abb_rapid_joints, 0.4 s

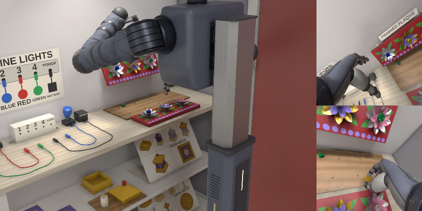R joints 22 57 -45 107 20 -60 86, 528 -314 82, 14 22 -97, 86 -51 0, 7, tips 15 32 124, 16 63 125, 6 44 64, -10 41 57, -21 41 52. L joints 68 8 -57 92 31 -101 59, 590 -17 314, 0 0 -100, -100 0 0, 96, tips 15 12 123, 21 -106 124, 4 -106 125, -13 -107 122, -28 -104 102. Torso joints 787. Base. Camera -789 971 683, 69 -64 -35, -69 -73 -2
T_ROB_R: MoveAbsJ [21.7,56.8,-44.6,107.4,20.4,-60.3,85.7], vmax, fine, tool0;
T_ROB_R: g_MoveTo 6.8;
T_ROB_R: Set_thumb [15.4,31.7,124.5];
T_ROB_R: Set_index [15.7,62.8,125.3];
T_ROB_R: Set_middle [6.5,44.3,63.6];
T_ROB_R: Set_ring [-9.7,40.8,56.9];
T_ROB_R: Set_little [-21.4,40.6,51.7];
T_ROB_L: MoveAbsJ [67.8,8.3,-57.5,91.8,30.6,-101.4,58.8], vmax, fine, tool0;
T_ROB_L: g_MoveTo 96.0;
T_ROB_L: Set_thumb [15.0,12.0,123.1];
T_ROB_L: Set_index [21.1,-105.6,124.2];
T_ROB_L: Set_middle [4.0,-106.2,125.3];
T_ROB_L: Set_ring [-12.6,-106.9,121.5];
T_ROB_L: Set_little [-28.1,-104.4,102.2];
Set_torso [787.1];
Set_base [0.0,0.0,0.0];

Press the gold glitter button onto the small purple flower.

T_ROB_R: MoveAbsJ [15.6,54.5,-46.7,120.8,10.5,-71.1,94.3], vmax, fine, tool0;
T_ROB_R: g_MoveTo 0.0;
T_ROB_R: Set_thumb [16.0,40.4,122.3];
T_ROB_R: Set_index [17.1,54.7,123.0];
T_ROB_R: Set_middle [6.5,45.0,63.1];
T_ROB_R: Set_ring [-10.2,43.2,55.5];
T_ROB_R: Set_little [-21.7,42.1,50.4];
T_ROB_L: MoveAbsJ [67.8,8.2,-57.5,91.7,30.6,-101.4,58.8], vmax, fine, tool0;
